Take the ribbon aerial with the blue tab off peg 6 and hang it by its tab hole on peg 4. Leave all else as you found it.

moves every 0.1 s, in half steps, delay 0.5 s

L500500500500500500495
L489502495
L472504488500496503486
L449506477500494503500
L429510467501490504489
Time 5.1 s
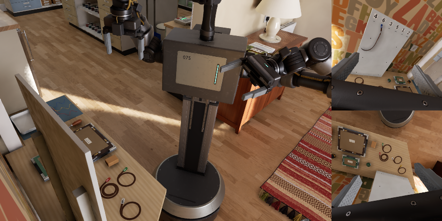C538 R467593453500600500596500471110e450534515 L552592411410515460457475587110e669605424

L414512459499488506500
L407514456499488506489
L404514456499488506500
L404512456500486507489
L404512456500486507500
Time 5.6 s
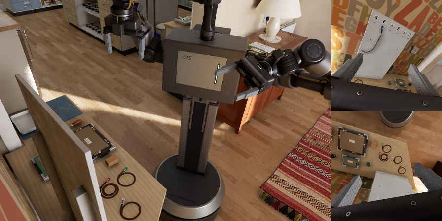C538 R467593453500600500596500471110e450534515 L543593407411514457455474585084e659604417

L406514454500486507488e399524472
L403514454499486508500e400532478
L403514454497486507489
L405514453499488506500
L408510450500488507496
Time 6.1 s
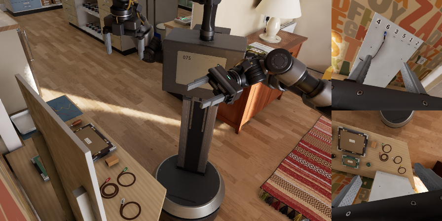C538 R467593453500600500596500471110e450534515 L518596396415509447447472580062e631606404

L408510448499486508500
L410508444499486508500
L412508440500488507500
L416506437499490506500
L420502437498492504500
